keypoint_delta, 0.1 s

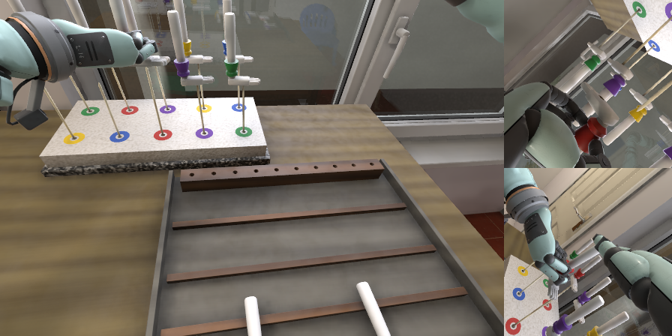R -63 87 357, -32 93 18, -88 -36 30, 25, tips 46 87 63, 22 121 81, 3 129 86. L -176 131 388, -13 12 98, -99 -1 -13, 9, tips 14 -23 91, 15 -53 91, 6 -38 53. Base. Head -9 23. Camera 376, 4 71 70, 100 -6 0

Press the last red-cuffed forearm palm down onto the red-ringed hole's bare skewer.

R459470504504497512515500517t501500500i500500501m500500501 L486502527508477502489476499t501494497i502508497m500500500 B500500500
